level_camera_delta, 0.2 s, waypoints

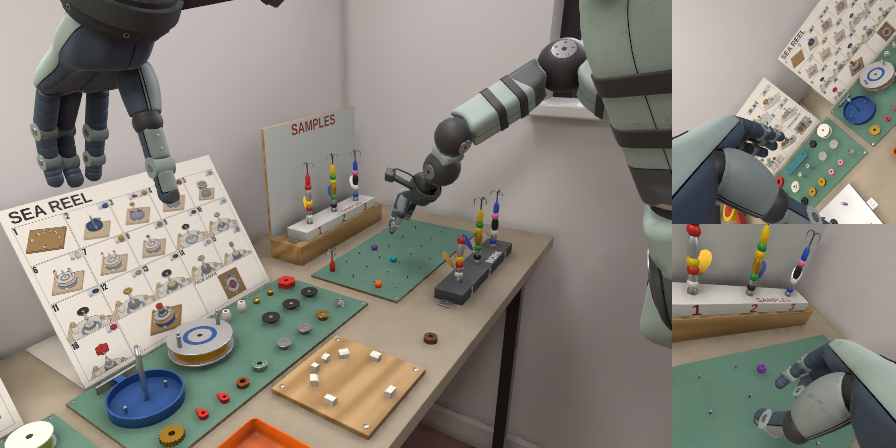R 112 409 1041, -42 91 2, 5 0 100, 15, tips 13 20 104, 12 59 105, 5 36 62, -8 34 55. L -153 96 348, 0 100 -1, 81 -1 -59, 81, tips 13 10 103, 18 -89 104, 3 -89 105, -11 -90 102. Base. Camera 1294, -1 36 93, 100 3 0

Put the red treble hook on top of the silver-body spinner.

R454524492500499501501t500499500i500500500m500500500r500500500 L500500500 B500500500
